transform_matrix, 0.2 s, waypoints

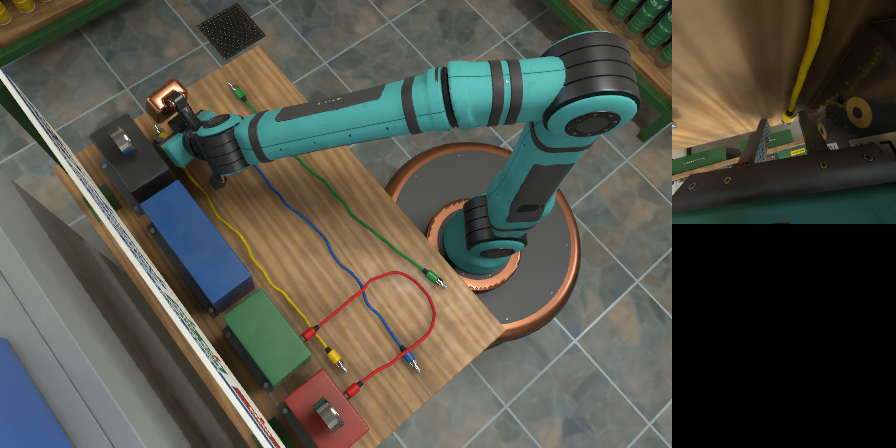R 485 -604 22, 9 -74 -67, 99 4 9, 40. Camera 694 -75 990, -29 -16 -94, -67 74 8
matrix: 0.043 0.995 0.092 0.485 0.677 0.039 -0.735 -0.604 -0.735 0.094 -0.672 0.022; gripper: 0.040

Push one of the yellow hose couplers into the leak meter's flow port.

matrix: -0.044 0.997 0.060 0.477 0.676 0.074 -0.733 -0.604 -0.736 0.008 -0.677 0.017
